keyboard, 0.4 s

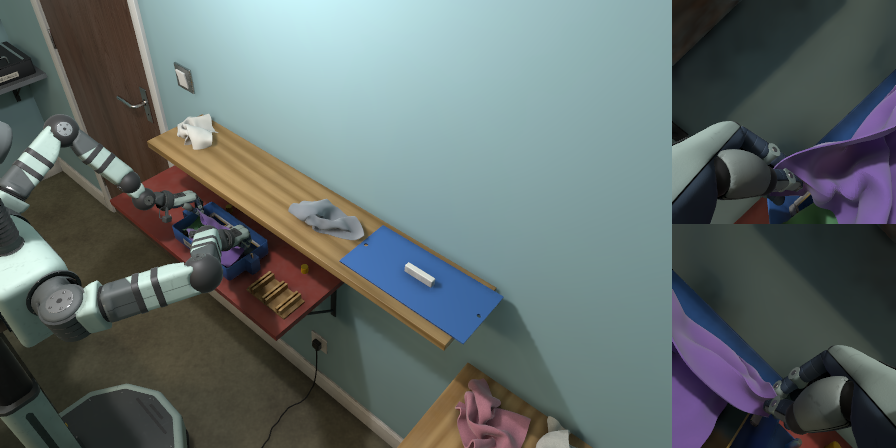R -291 1220 1196, 3 96 29, 61 -25 76, 0, tips 14 37 103, 18 43 106, 4 38 105, -11 38 102. L -439 1205 1323, 37 92 12, -66 35 -67, 0, tips 11 -39 105, 19 -43 106, 4 -42 106, -10 -38 102. Base. Camera 2116, 1 69 73, 100 -1 0

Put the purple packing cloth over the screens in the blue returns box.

R> a18 f14 s20 k4 j3 L> a14 f14 s13 k1 j2
